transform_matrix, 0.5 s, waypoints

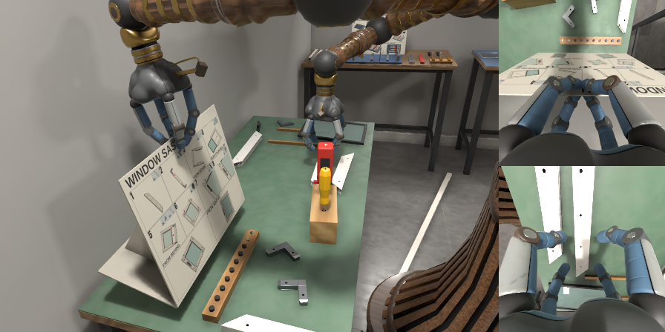R 518 4 92, -1 0 -100, 86 -51 -1, 83, tips 0 -52 179, 51 0 179, 0 51 179, -51 0 179. L 633 614 327, -19 -5 -98, -84 53 13, 4, tips 0 13 177, 12 1 177, 0 -11 178, -11 0 178. Base. Camera 83 1179 653, 48 -75 -46, -85 -52 -6
right matrix: 0.511 0.860 -0.006 0.518 0.860 -0.511 0.000 0.004 -0.003 -0.005 -1.000 0.092; gripper: 0.083; thumb: 0.000 -0.052 0.179; index: 0.051 0.000 0.179; middle: 0.000 0.051 0.179; ring: -0.051 0.000 0.179
left matrix: -0.517 -0.835 -0.187 0.633 -0.844 0.534 -0.053 0.614 0.144 0.131 -0.981 0.327; gripper: 0.004; thumb: 0.000 0.013 0.177; index: 0.012 0.001 0.177; middle: 0.000 -0.011 0.178; ring: -0.011 0.000 0.178
base: 0.000 0.000 0.000

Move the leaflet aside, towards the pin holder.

right matrix: 0.511 0.860 -0.006 0.518 0.860 -0.511 0.000 0.004 -0.003 -0.006 -1.000 0.092; index: 0.052 0.000 0.179; middle: 0.000 0.052 0.179; ring: -0.052 0.000 0.179
left matrix: -0.524 -0.832 -0.183 0.653 -0.841 0.540 -0.044 0.624 0.135 0.131 -0.982 0.281; gripper: 0.000; thumb: -0.001 0.004 0.172; index: -0.003 -0.008 0.168; middle: 0.000 0.009 0.165; ring: 0.009 0.002 0.165
